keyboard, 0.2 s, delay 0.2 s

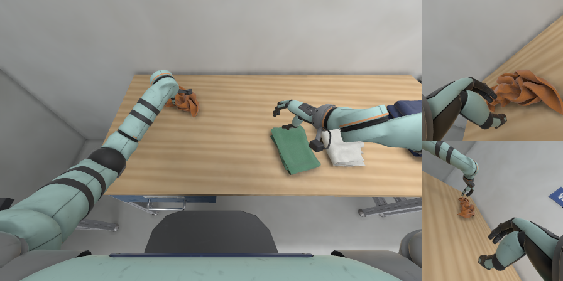R 223 380 325, -17 94 30, -47 -34 81, 35, tips 13 16 104, 18 63 105, 3 63 105. L -173 480 538, -4 99 13, 30 14 -94, 34, tips 13 -17 104, 18 -63 105, 4 -64 105. Base. Head 0 53. Camera 1411, 0 84 54, 100 0 0

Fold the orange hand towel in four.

R> x1 L> d26 f1 w2 q6 z3
